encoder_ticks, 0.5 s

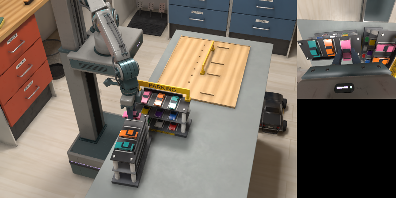R joints 74 40 26 87 -19 59 -50, 370 -479 1033, 0 1 -100, -11 99 1, 28. Torso joints 589. Base. Camera 801 -1412 2041, -26 69 -67, 95 32 -4
2890,2498,2340,3033,1835,2715,1483,28,589,0,0,2048

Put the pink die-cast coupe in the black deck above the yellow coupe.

2885,2514,2333,3036,1827,2692,1487,0,589,0,0,2048
